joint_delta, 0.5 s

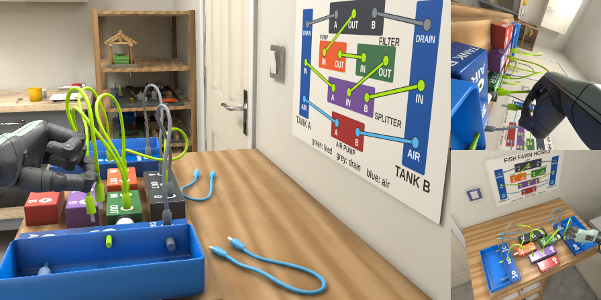R joints 38 4 110 83 -81 -131, 602 -95 149, 95 10 -29, -2 96 29, 0, tips 23 47 130, 25 63 132, 8 54 75, -14 52 67. Torso joints 699. Base. Camera 631 -834 371, 22 94 -25, 97 -23 0

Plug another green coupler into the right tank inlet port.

R503512467486504477501t504525483i506475480m500500500r500500500 B500500500
